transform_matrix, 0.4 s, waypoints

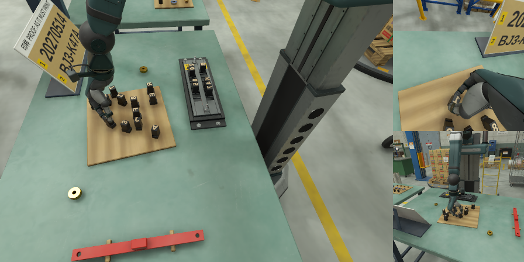R 642 80 43, -15 52 -84, 54 -67 -51, 8, tips 15 30 124, 16 61 125, 7 44 69. Base. Camera 508 550 555, -18 -57 -80, -97 25 4
matrix: 0.827 0.541 -0.151 0.642 0.531 -0.667 0.522 0.080 0.182 -0.512 -0.840 0.043; gripper: 0.008; thumb: 0.015 0.030 0.124; index: 0.016 0.061 0.125; middle: 0.007 0.044 0.069
base: 0.000 0.000 0.000

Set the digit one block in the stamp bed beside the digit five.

matrix: 0.817 0.556 -0.154 0.635 0.546 -0.660 0.515 0.079 0.185 -0.505 -0.843 0.087; gripper: 0.000; thumb: 0.016 0.041 0.121; index: 0.018 0.050 0.122; middle: 0.007 0.044 0.065
